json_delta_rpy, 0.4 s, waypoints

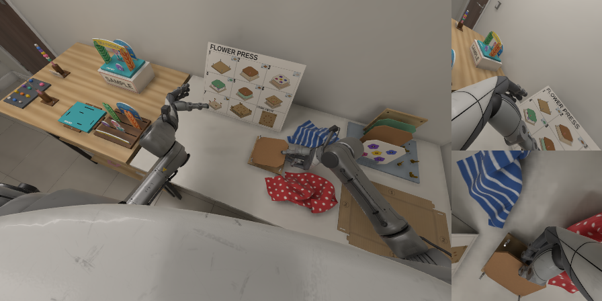R 507 -164 54, 18 91 -36, -4 -36 -93, 1, tips 17 40 134, 26 58 136, 7 57 136, -11 47 60. L 571 213 249, 74 -63 -23, -62 -77 10, 104, tips 9 10 133, 25 -112 135, 6 -113 135, -11 -113 131. Base. Camera 117 12 736, 46 9 -88, 19 -98 0

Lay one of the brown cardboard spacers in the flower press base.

{"right": {"position": {"x": 0.0, "y": 0.0, "z": -6.0}, "rotation": {"roll": -5.4, "pitch": 3.0, "yaw": -0.1}, "grip": 0.05, "thumb": {"thumb_x": -0.6, "thumb_y": -2.3, "thumb_z": -0.5}, "index": {"index_x": -0.1, "index_y": 4.3, "index_z": 0.0}, "middle": {"middle_x": -0.1, "middle_y": 4.5, "middle_z": 0.0}, "ring": {"ring_x": 0.0, "ring_y": -0.6, "ring_z": 0.1}}, "left": {"position": {"x": 0.5, "y": -0.6, "z": -0.6}}, "base": {"forward": -0.2, "left": -0.3, "turn_left": 0.0}}
